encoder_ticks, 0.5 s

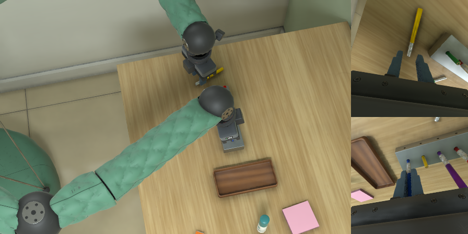R joints 85 -13 -87 57 -104 77 -150, 849 407 83, 20 16 -97, -64 77 0, 9. L joints 77 78 -83 110 85 -85 -85, 668 534 43, 0 0 -100, 89 -45 0, 30. Torso joints 564. Camera 1092 -206 1576, -25 35 -90, 86 51 -4
3018,1903,1054,2693,870,2927,346,9,2925,2932,1100,3299,3013,1080,1086,30,564

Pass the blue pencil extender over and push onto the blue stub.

3019,1903,1053,2693,868,2925,347,0,2905,2928,1093,3295,3000,1104,1087,30,564
